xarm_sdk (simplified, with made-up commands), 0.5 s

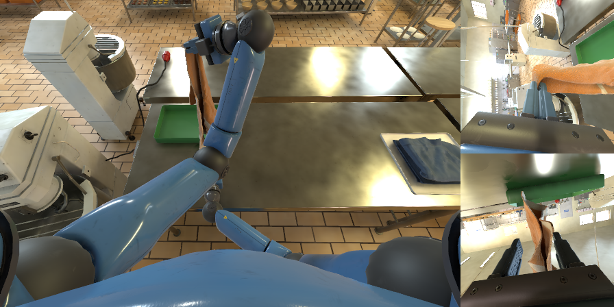R 504 94 145, 98 14 -14, -14 99 0, 57. L 638 112 576, 54 74 -41, -27 -31 -91, 4. Base. Head 0 57. Camera 100 0 854, 54 0 -84, 0 -100 0
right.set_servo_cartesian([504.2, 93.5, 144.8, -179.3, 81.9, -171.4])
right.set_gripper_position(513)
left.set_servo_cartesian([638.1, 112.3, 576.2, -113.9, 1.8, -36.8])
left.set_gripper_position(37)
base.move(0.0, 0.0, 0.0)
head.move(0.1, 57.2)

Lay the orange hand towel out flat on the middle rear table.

right.set_servo_cartesian([532.7, 120.3, 147.3, -179.6, 82.0, -176.1])
right.set_gripper_position(486)
left.set_servo_cartesian([638.1, 112.6, 576.4, -113.9, 1.7, -36.7])
left.set_gripper_position(0)
base.move(0.0, -0.2, 0.0)
head.move(0.0, 57.2)
